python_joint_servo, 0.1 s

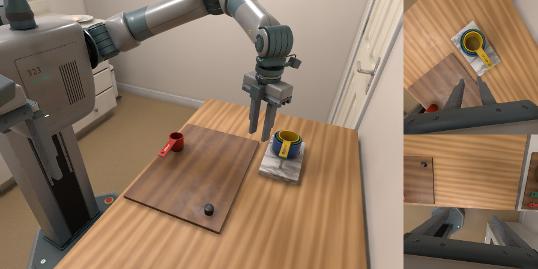R joints 123 60 -93 117 -64 105 -120, 467 -332 255, 0 0 -100, 0 -100 0, 128. L joints 117 29 -120 83 -65 78 112, 684 206 127, 0 0 -100, 92 -40 0, 38. Torso joints 630. Camera 841 -433 568, -39 72 -58, 87 48 1
right.servo_j([2.142, 1.048, -1.621, 2.036, -1.110, 1.830, -2.099])
right.gripper.move(0.128)
left.servo_j([2.036, 0.505, -2.090, 1.455, -1.135, 1.359, 1.957])
left.gripper.move(0.038)
torso.move(0.630)

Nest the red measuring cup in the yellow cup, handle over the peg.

right.servo_j([2.142, 1.048, -1.621, 2.037, -1.111, 1.830, -2.098])
left.servo_j([2.039, 0.538, -2.038, 1.590, -1.172, 1.365, 1.692])
